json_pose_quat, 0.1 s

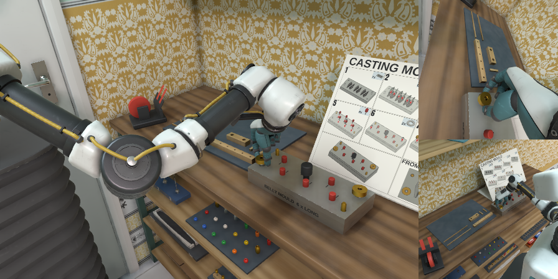R 493 -454 65, 1 1 -100, 64 77 2, 10, tips 7 29 124, 21 65 126, 7 44 72, -10 41 65, -22 40 59. Base. Camera -100 -854 522, 63 61 -48, 65 -75 -10
{"arm": {"position": [0.493, -0.454, 0.065], "rotation": [0.004, 0.342, 0.939, 0.009], "gripper": 0.010, "thumb": [0.007, 0.029, 0.124], "index": [0.021, 0.065, 0.126], "middle": [0.007, 0.044, 0.072], "ring": [-0.010, 0.041, 0.065], "little": [-0.022, 0.040, 0.059]}, "base": [0.000, 0.000, 0.000]}

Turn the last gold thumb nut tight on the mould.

{"arm": {"gripper": 0.000, "thumb": [0.018, 0.036, 0.123], "index": [0.016, 0.058, 0.124], "ring": [-0.010, 0.041, 0.064]}}
